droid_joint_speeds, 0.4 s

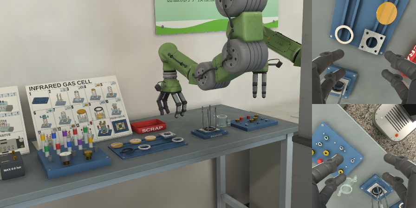R joints -7 -51 90 76 115 153 -12, 374 -160 180, 0 0 -100, -71 71 0, 65, tips 18 -41 147, 18 40 147, -18 40 147, -18 -41 146. L joints 0 -5 58 55 128 139 -34, 524 195 118, 0 -1 -100, 95 31 0, 65, tips 18 41 147, 18 -40 147, -18 -40 146, -18 40 146. Torso joints 814. Base. Camera -702 881 467, 87 -44 -21, -46 -89 -5

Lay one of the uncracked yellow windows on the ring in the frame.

[0.00, 0.03, -0.05, 0.03, -0.03, 0.04, -0.04, 0.48, 0.000, 0.000, 0.000, 0.000, 0.000, 0.000, 0.000, 0.000, 0.000, 0.000, 0.000, 0.000, 0.39, 0.29, -0.28, -0.40, 0.41, -0.62, -0.57, 0.48, 0.000, 0.000, 0.000, 0.000, 0.000, 0.000, 0.000, 0.000, 0.000, 0.000, 0.000, 0.000, 0.002, 0.000, 0.000, 0.000]
